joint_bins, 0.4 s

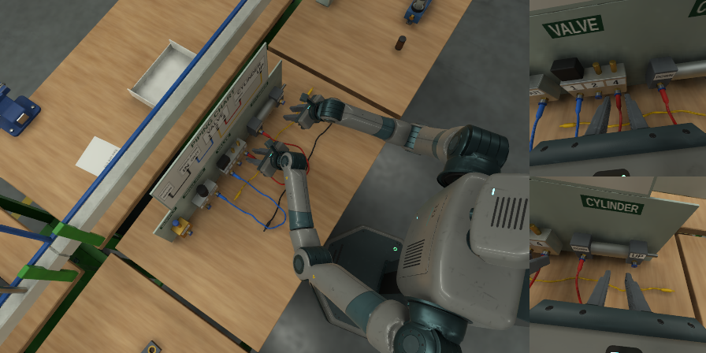R joints 4 26 -2 113 12 -77 24, 610 -411 118, 62 -15 -77, -23 -97 0, 34. L joints 38 -12 -64 65 -8 -67 59, 690 -204 81, 69 -13 -71, -18 -98 0, 34. Torso joints 929. Base. Camera 397 246 1467, 15 -27 -95, -93 -37 -4

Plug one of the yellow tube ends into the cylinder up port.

132 114 138 124 90 112 159 68 120 135 137 161 109 74 155 67 128 128 128 128
